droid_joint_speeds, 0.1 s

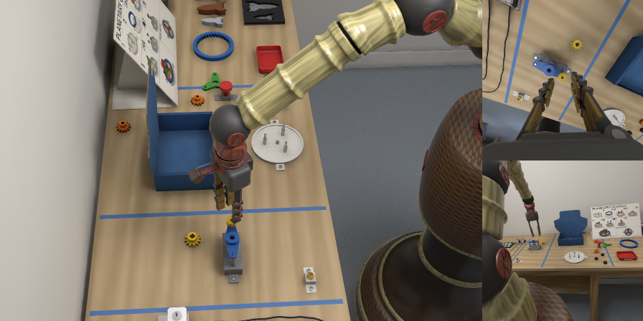R joints -37 48 2 76 0 54 167, 615 437 947, -1 0 -100, 76 -65 0, 38. Torso joints 246. Camera 334 1212 2105, 20 -61 -77, -94 -33 2

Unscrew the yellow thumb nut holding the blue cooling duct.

[-0.01, 0.08, 0.08, 0.00, 0.00, -0.16, 0.01, 0.71, 0.000]
